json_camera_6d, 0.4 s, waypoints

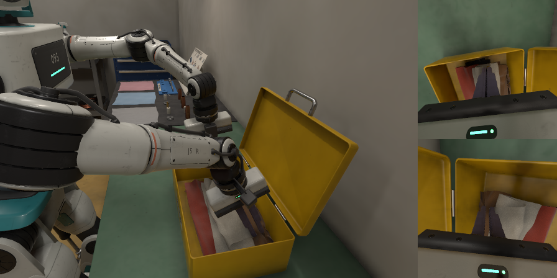R 118 225 607, 39 77 51, -89 45 0, 10. L 17 83 760, 13 86 49, 96 -23 14, 1. Base. Camera 511, 3 -89 -46
{"right": {"position": [0.118, 0.225, 0.607], "rotation": [0.226, 0.457, -0.860, -0.893, 0.451, 0.004], "gripper": 0.010}, "left": {"position": [0.017, 0.083, 0.760], "rotation": [-0.228, -0.451, 0.863, 0.964, -0.227, 0.137], "gripper": 0.001}, "base": [0.000, 0.000, 0.000]}

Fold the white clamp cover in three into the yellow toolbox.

{"right": {"position": [0.120, 0.229, 0.600], "rotation": [0.227, 0.457, -0.860, -0.895, 0.447, 0.001], "gripper": 0.010}, "left": {"position": [0.024, 0.092, 0.762], "rotation": [-0.227, -0.458, 0.860, 0.962, -0.244, 0.124], "gripper": 0.001}, "base": [0.000, 0.000, 0.000]}
